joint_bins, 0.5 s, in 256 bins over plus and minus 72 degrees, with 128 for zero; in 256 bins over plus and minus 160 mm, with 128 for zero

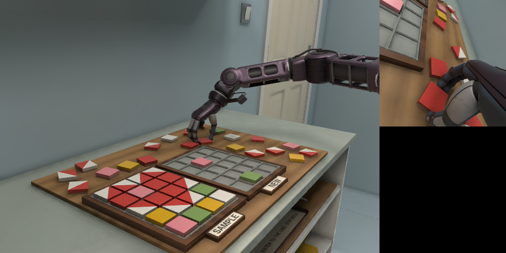R joints 92 48 -106 66 123 -48 -45, 604 -250 27, 0 0 -100, 65 76 0, 41, tips 13 12 104, 20 66 105, 6 67 106, -8 33 55, -18 33 50. Torso joints 572. Base. Camera 238 734 360, 37 -89 -27, -92 -40 4

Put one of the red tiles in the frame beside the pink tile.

128 128 128 128 128 128 128 73 128 133 128 127 125 128 127 124 128 128 128 128 128 128 128 128 128 128 128
